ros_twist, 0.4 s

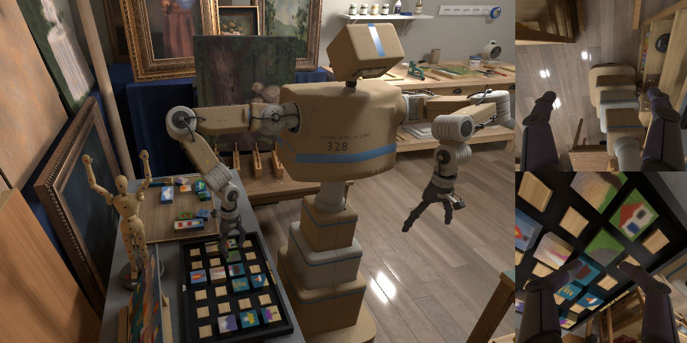R 150 -442 818, 8 5 -100, -60 80 -1, 52, tips 0 -35 146, 0 34 147. L 395 104 1023, 0 0 -100, 0 -100 0, 126, tips 0 75 146, 0 -74 147. Base. Camera 1009 -596 1648, -83 23 -50, 25 97 2

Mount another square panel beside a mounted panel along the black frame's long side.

right_twist: {linear: {x: -0.251, y: -0.064, z: 0.000}, angular: {x: -0.03, y: 0.08, z: -0.94}}
right_gripper: {position: 0.052}
right_thumb: {thumb_x: 0.000, thumb_y: 0.000, thumb_z: 0.000}
right_index: {index_x: 0.000, index_y: 0.000, index_z: 0.000}
left_twist: {linear: {x: 0.000, y: 0.000, z: 0.000}, angular: {x: 0.00, y: 0.00, z: 0.00}}
left_gripper: {position: 0.126}
left_thumb: {thumb_x: 0.000, thumb_y: 0.000, thumb_z: 0.000}
left_index: {index_x: 0.000, index_y: 0.000, index_z: 0.000}
cmd_vel: {linear: {x: 0.000, y: 0.000}, angular: {z: 0.000}}
